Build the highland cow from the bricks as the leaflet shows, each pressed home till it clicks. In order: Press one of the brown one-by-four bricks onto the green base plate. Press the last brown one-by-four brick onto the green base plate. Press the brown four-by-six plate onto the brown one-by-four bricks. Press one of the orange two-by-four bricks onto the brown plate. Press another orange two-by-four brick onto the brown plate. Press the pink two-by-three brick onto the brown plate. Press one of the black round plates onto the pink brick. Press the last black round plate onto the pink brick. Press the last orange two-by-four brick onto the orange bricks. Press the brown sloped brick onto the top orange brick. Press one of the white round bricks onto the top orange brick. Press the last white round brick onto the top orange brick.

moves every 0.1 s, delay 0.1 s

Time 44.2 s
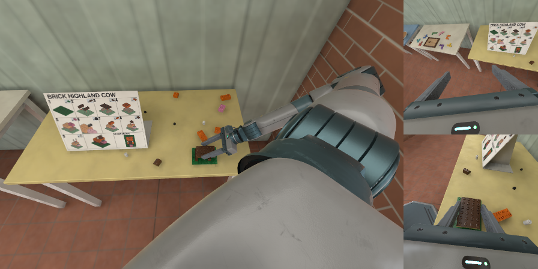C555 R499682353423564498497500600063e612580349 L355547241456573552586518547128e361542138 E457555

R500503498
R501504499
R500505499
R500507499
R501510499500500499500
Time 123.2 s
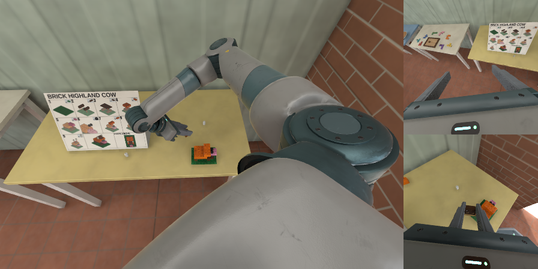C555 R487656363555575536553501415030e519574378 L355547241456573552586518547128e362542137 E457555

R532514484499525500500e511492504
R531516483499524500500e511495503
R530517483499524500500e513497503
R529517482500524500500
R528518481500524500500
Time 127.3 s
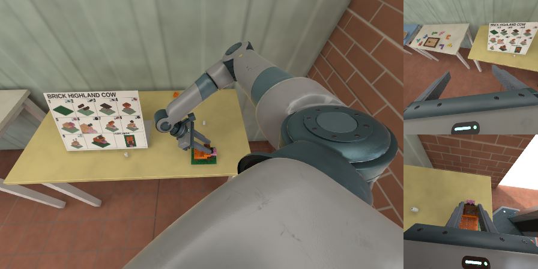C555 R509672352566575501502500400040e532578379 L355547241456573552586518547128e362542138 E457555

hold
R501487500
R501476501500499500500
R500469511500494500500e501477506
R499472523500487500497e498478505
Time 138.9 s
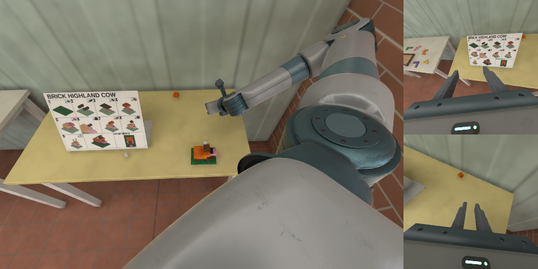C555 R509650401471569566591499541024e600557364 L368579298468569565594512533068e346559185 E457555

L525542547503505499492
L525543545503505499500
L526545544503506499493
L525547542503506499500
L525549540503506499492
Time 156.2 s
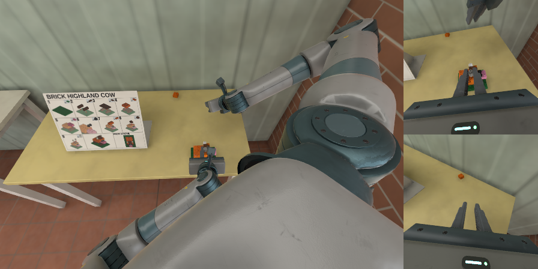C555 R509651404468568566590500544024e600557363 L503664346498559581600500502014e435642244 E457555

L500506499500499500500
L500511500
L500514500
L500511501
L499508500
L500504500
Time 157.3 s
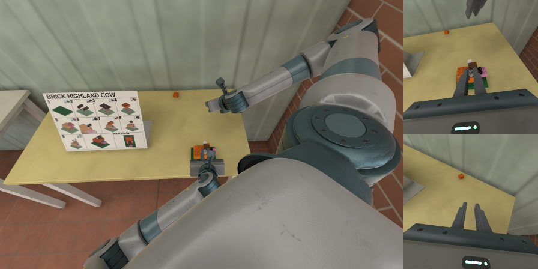C555 R509651404468568566590500544024e600557363 L503670347497558581600500503014e436643243 E457555

hold
L500501499
L499499499
hold
hold
hold
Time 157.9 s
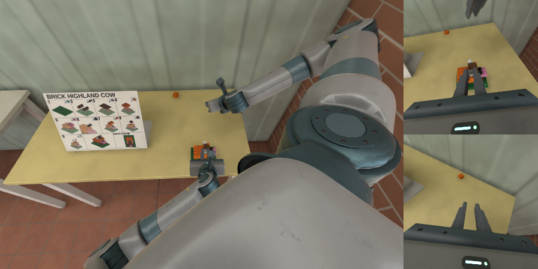C555 R509651404468568566590500544024e600557363 L503670346498559581600500503014e436643243 E457555

L500499499
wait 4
L500498499
hold
L500497498
hold
hold
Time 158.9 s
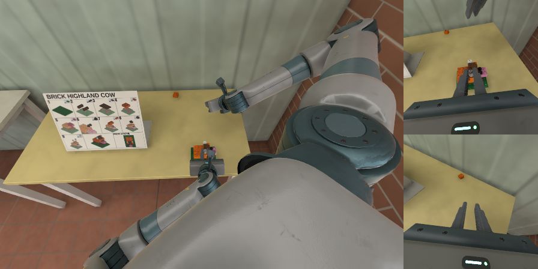C555 R509651404468568566590500544024e600557363 L503670346497559581600500503014e436642243 E457555

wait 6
L501499499
L501500499
L501501499
L500502499
L500502499
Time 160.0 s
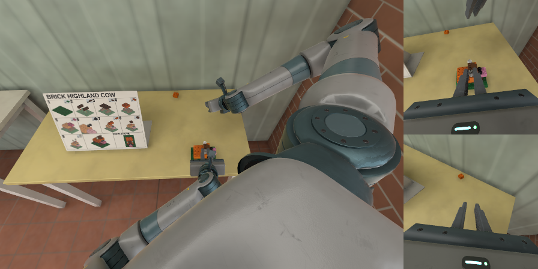C555 R509651404468568566590500544024e600557363 L503670346497559581600500503014e436642243 E457555

L500503499
hold
hold
hold
L500503499499500500500
L500504499
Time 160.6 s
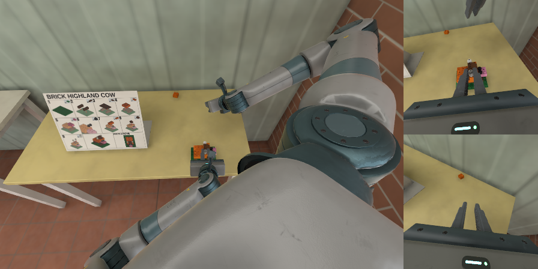C555 R509651404468568566590500544024e600557363 L503671347497558581600500503014e437643243 E457555

L500504499
hold
hold
L500501499
L500499499500500500510
hold
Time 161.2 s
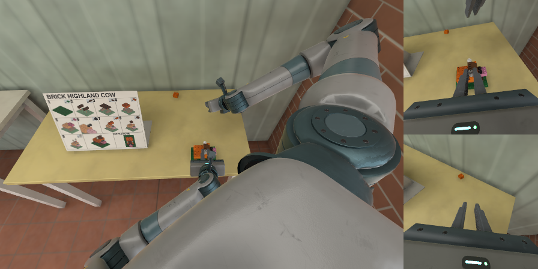C555 R509651404468568566590500544024e600557363 L503671347497559581600500503025e437643243 E457555

hold
R500498498
L500498498
hold
hold
hold
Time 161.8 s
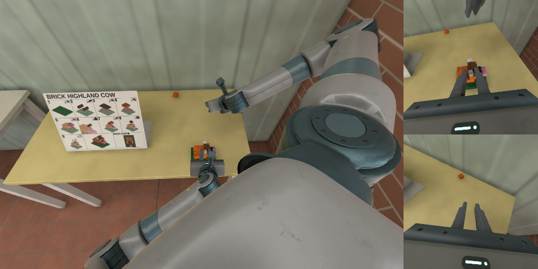C555 R509651404468568566590500544024e600557363 L503671346497559581600500503024e437643243 E457555

L500488499
L500477498500500500509
L500462498
L499453497500500500511
L498445494e497487521
L498441491500500500511
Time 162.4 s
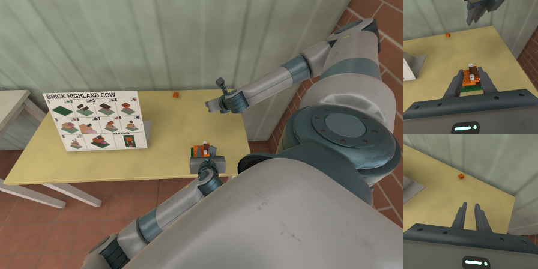C555 R509651404468568566590500544024e600557363 L503659346497559581600500503045e436640247 E457555

L497441488
L496444485500500500508e497483524
L495449483
L496456483
L495466484
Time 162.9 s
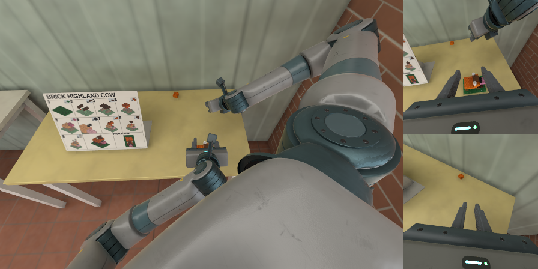C555 R509651404468568566590500544024e600557363 L502638342498559581600500503064e434635254 E457555

L495476486
L496486490
hold
hold
hold
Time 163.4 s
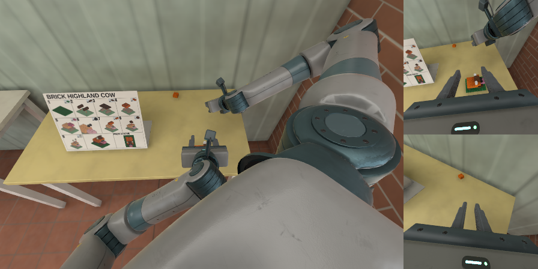C555 R509651404468568566590500544024e600557363 L500629337498559581600500503064e434633257 E457555

L500499499
hold
hold
hold
hold
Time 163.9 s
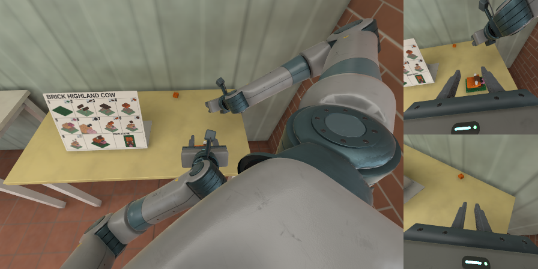C555 R509651404468568566590500544024e600557363 L500629337498559581600500503064e434633257 E457555

hold
hold
hold
hold
hold
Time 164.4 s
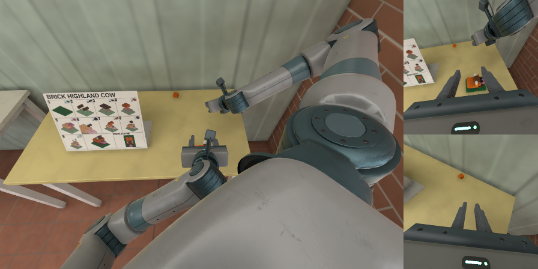C555 R509651404468568566590500544024e600557363 L500629337498559581600500503064e434633257 E457555

done
